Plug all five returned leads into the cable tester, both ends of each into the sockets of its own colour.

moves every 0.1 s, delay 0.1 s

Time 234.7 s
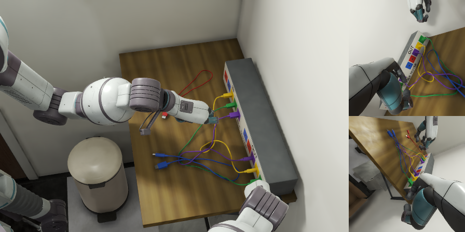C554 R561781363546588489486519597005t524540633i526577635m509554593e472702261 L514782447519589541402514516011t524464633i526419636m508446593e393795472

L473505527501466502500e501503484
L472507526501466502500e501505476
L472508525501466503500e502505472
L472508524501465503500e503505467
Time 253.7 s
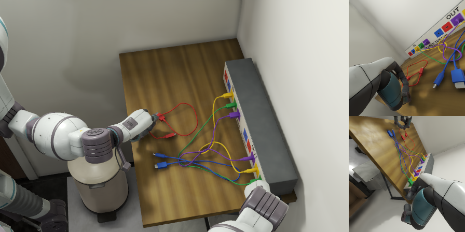C554 R561780363546588489486519597005t524540633i526577635m509554593e472702261 L473800450521587544436547439000t524452634i528435636m509444578e352799466

L498500497504503492500
hold
hold
hold
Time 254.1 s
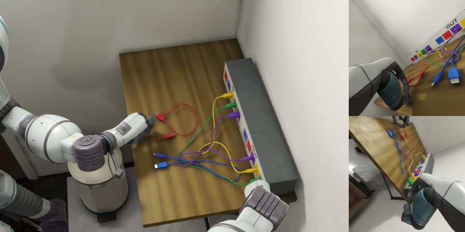C554 R561780363546588489486520597005t524540633i526577635m509554593e472702261 L473800449531582548439556444000t524452634i528435636m509444578e347797470

hold
L500501500500500505500
L500502499499500511500
L500503497498500516500e517505487
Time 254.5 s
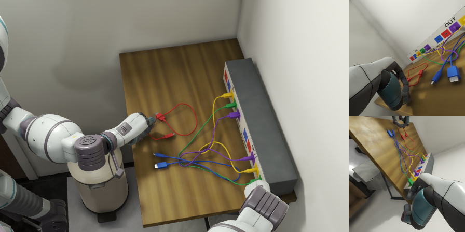C554 R561781363546588489486520597005t524540633i526577635m509554593e472702261 L472800449527583548436553444000t524452634i528435636m509444578e347798470

L500504496497500519500
L500504497498501518500
L500503497498501514500
L500501499499500508500
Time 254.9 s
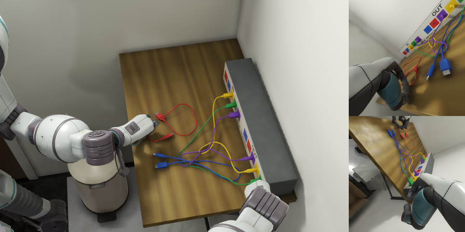C554 R561781363546588489486519597005t524540633i526577635m509554593e472702261 L471802447506589546425534443000t524452634i528435636m509444578e354800464

hold
hold
hold
L499501503495500502500
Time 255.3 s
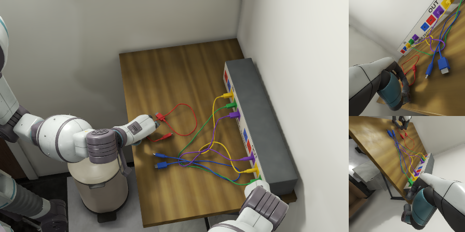C554 R561781363546588489486520597005t524540633i526577635m509554593e472702261 L471802447502589545424531443000t524452634i528435636m509444578e357800462

L497501507489500506500e502501498
L495502512483499510500e505501495
L495502514480499512500e508502492
L496501512481499511500e509502491
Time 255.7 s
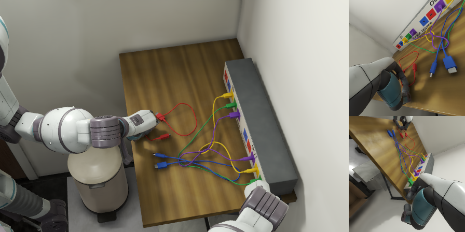C554 R561780363546588489486519597005t524540633i526577635m509554593e472702261 L469804450490596525422508438000t524452634i528435636m509444578e358801460

L496500509486499508500
L498500505492500505500
L499500501497500502500
hold
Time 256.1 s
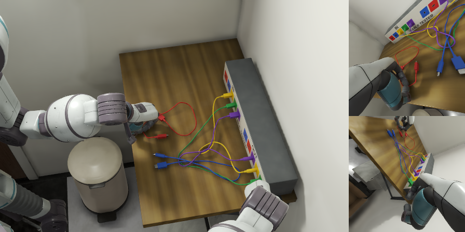C554 R561781363546588489486519597005t524540633i526577635m509554593e472702261 L468804452481598512422493438000t524452634i528435636m509444578e360801458

hold
hold
hold
Li501508495
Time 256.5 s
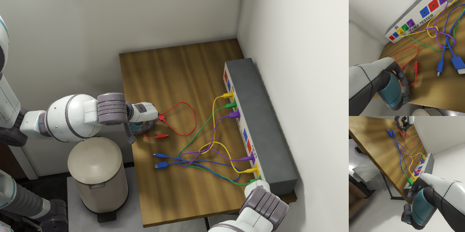C554 R561781363546588489486519597005t524540633i526577635m509554593e472702261 L468804452481598512422493438000t524452634i528435636m509444578e361801457

Lt500497497i500502497m500501503
Lt500506498i499492498m500501507
Lt500512500i498486499m500502511
Lt500513501i498485500m500501507
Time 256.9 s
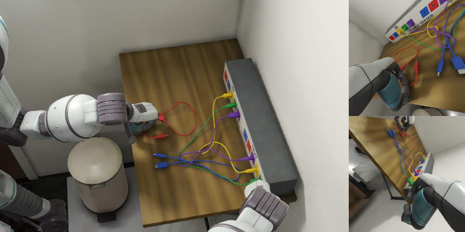C554 R561781363546588489486519597005t524540633i526577635m509554593e472702261 L468804452481598512422493438000t524454632i527431634m509445583e360801457

Lt500508501i499491501
Lm500500505
hold
hold
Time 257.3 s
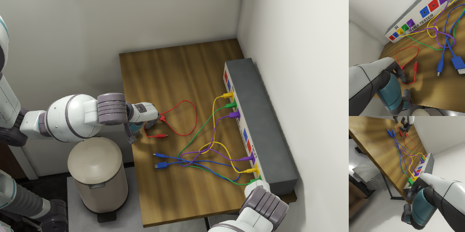C554 R561781363546588489486520597005t524540633i526577635m509554593e472702261 L468804452481598512422493438011t524464634i526419635m509446591e360801457

hold
L500500501
hold
L500499500
L500495500
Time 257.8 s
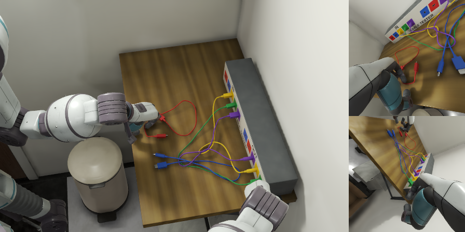C554 R561781363546588489486519597005t524540633i526577635m509554593e472702261 L468804452481598512422493437011t524464634i526419635m509446593e360801458

L500490500
L500485501501501500500
L500481501502502499500
L500475502504505497500
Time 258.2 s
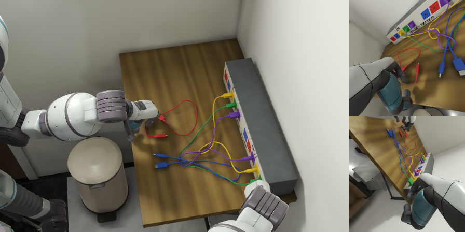C554 R561781363546588489486519597005t524540633i526577635m509554593e472702261 L468800452482598512422493438011t524464634i526419635m509446593e362801458

L500472502506508495500
L500473502507508494500e503497521
L500478502506507495500
L500486502503504497500
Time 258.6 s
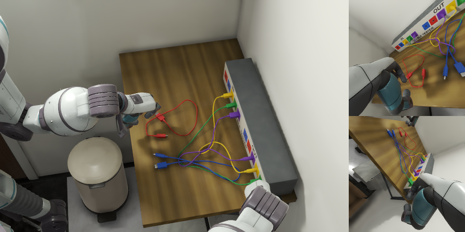C554 R561781363546588489486519597005t524540633i526577635m509554593e472702261 L468789453490597521416503445011t524464634i526419635m509446593e365800463

L500495501501502499500
hold
hold
R492499506500501502500t500498500i500501500 L506498508500501501500
